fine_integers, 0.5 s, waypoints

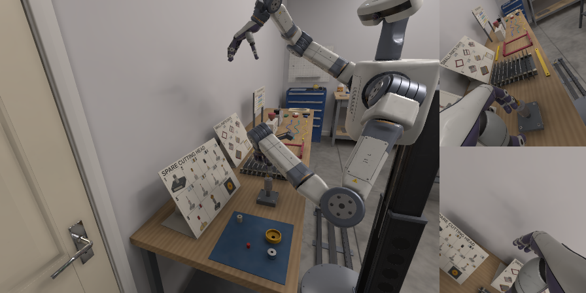R 564 4 648, 0 0 -100, 100 0 0, 96, tips 15 -12 123, 21 106 124, 4 106 125, -13 107 122, -28 104 102. L 413 149 202, -17 -5 -98, -26 96 0, 45, tips 15 -17 124, 24 -76 126, 6 -77 125, -10 -40 66, -21 -39 60. Camera 293 946 630, 37 -85 -37, -93 -37 -5
56434,353,64788,-22198,-22217,-9,9600,1493,-1202,12307,2112,10563,12425,394,10632,12533,-1255,10667,12163,-2814,10435,10223,41288,14861,20238,3951,-29408,334,4471,1526,-1684,12437,2361,-7648,12554,634,-7663,12537,-962,-4030,6604,-2130,-3904,5973

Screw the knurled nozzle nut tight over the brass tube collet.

56434,314,64785,-22205,-22220,2,9600,1492,-1200,12307,2112,10562,12425,393,10631,12533,-1256,10666,12164,-2814,10435,10224,37673,30981,11680,3952,-29408,334,3955,1508,-1912,12446,2359,-7423,12554,631,-7547,12534,-967,-3972,6626,-2112,-3903,5984
